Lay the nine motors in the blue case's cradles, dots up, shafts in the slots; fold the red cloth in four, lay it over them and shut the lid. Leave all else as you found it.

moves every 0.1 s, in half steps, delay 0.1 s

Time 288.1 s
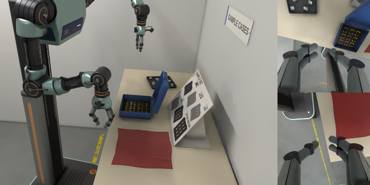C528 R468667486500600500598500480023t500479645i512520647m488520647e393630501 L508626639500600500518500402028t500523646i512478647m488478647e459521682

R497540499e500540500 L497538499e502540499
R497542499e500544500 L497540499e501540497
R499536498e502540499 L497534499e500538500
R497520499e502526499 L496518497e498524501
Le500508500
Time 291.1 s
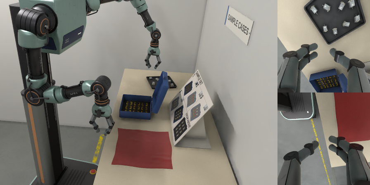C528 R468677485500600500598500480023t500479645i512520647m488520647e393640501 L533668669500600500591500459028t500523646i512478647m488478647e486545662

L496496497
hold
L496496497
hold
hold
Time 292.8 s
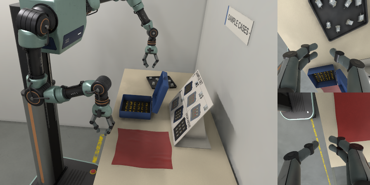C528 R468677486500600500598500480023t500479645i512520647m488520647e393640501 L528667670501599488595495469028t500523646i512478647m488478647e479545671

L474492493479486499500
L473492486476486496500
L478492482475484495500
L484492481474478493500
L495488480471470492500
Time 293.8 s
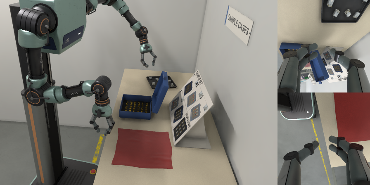C528 R468677486500600500598500480023t500479645i512520647m488520647e393640501 L529661663536581454592479534028t500523646i512478647m488478647e452557690

L565464523450406494500
L559466529445406494500
L553468530437404494500
L546472531430406494500
L537478529427410496500
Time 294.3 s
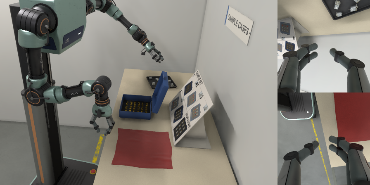C528 R468677486500600500598500480023t500479645i512520647m488520647e393641501 L548653670575559470530510595028t500523646i512478647m488478647e440570694

L530486525420412497500
L522494518415414495500
L518502509415418495500
L514506502410418498500
L508514494409422501500
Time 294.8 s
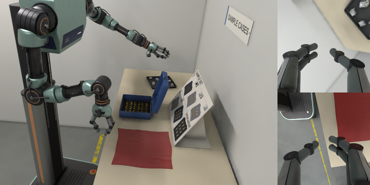C528 R468677486500600500598500480023t500479645i512520647m488520647e393640501 L556650677589545500463572558028t500523646i512478647m488478647e432591689

L501520493413426501500
L495526498415426504500
L491530504421428508500
L487532511424428509500
L484534517431428510500
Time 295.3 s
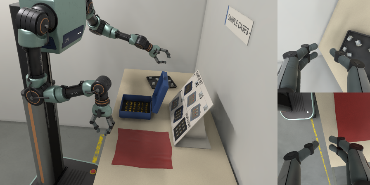C528 R468677486500600500598500480023t500479645i512520647m488520647e393640501 L556657677580557520454579460028t500523646i512478647m488478647e433607680

L482534518437428509500
L482534518440428510500
L480532514443428511500
L479530511447430511500
L478528504452430511500
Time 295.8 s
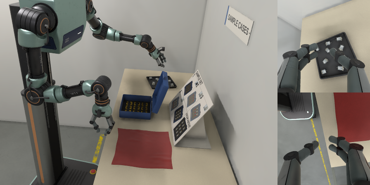C528 R468677486500600500598500480023t500479645i512520647m488520647e393640501 L552667682558577527496535407028t500523646i512478647m488478647e440612675

L479524499454432511500
L480522492459436511500
L481518489463438512500
L483514488467442514500
L483510488470444515500
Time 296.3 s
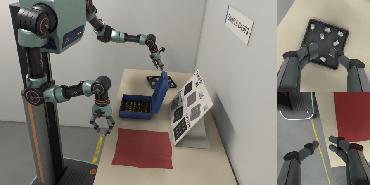C528 R468677486500600500598500480023t500479645i512520647m488520647e393640501 L547675682534592520551500414028t500523646i512478647m488478647e447614670

L486508489475448512500
L486508489478450513500
L488504493481454512500
L488502493484458512500
L488500495486460512500
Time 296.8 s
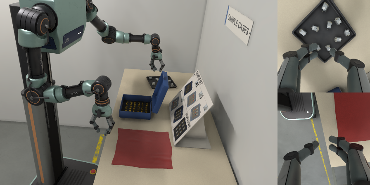C528 R468677486500600500598500480023t500479645i512520647m488520647e393640501 L543678679516598510585492448028t500523646i512478647m488478647e455614666

L490500494490466512500
L491500495492470511500
L491498495493474508500
L491496495495480507500
L494496496496484506500
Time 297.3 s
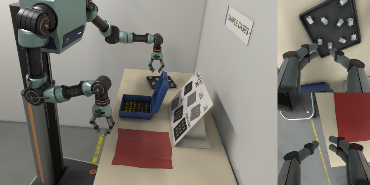C528 R468677486500600500598500480023t500479645i512520647m488520647e393640501 L540679678504600503597497478028t500523646i512478647m488478647e460613663

L494498496496488504500
L496498497496492502500
hold
hold
hold
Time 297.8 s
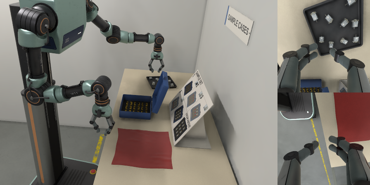C528 R468677486500600500598500480023t500479645i512520647m488520647e393640501 L540679677500600499599500487028t500523646i512478647m488478647e462612662

L496508497
L496522497503498501500
L497538499503496501500
L497548499500496500500
L497552499
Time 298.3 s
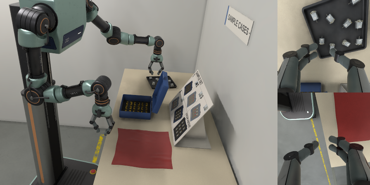C528 R468677486500600500598500480023t500479645i512520647m488520647e393640501 L539685677499600500599501489028t500523646i512478647m488478647e463613660

L497548499502498499500
L497538499
L497524499
L497510499
hold
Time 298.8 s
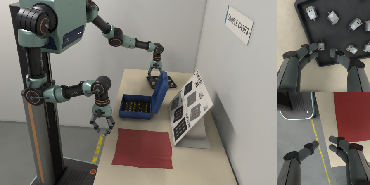C528 R468677486500600500598500480023t500479645i512520647m488520647e393640501 L539696678499600501600501490028t500523646i512478647m488478647e466614655

hold
L497498499
hold
hold
L499508498
L500518500499500498500
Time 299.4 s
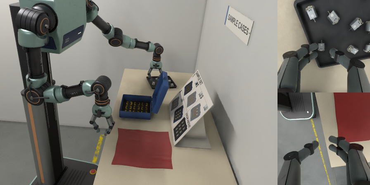C528 R468677486500600500598500480023t500479645i512520647m488520647e393640501 L539696678500600501600500490028t500523646i512478647m488478647e466614655

L499520498
L498516501
L502508499
L508500498
L512496496
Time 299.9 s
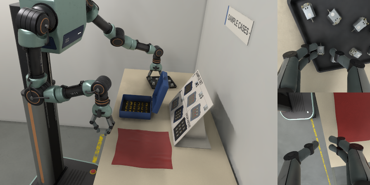C528 R468677486500600500598500480023t500479645i512520647m488520647e393640501 L540701678500600500600500490028t500523646i512478647m488478647e470613652

L510496497
L503498496
L493498499
L488498499
L489498501
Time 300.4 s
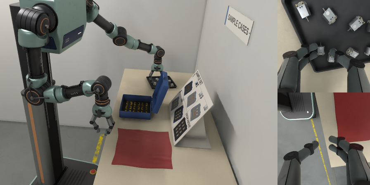C528 R468677485500600500598500480023t500479645i512520647m488520647e393640501 L542701677500600500600500490028t500523646i512478647m488478647e473611651

L493502499
L496506500
L496508497
L498506496
hold
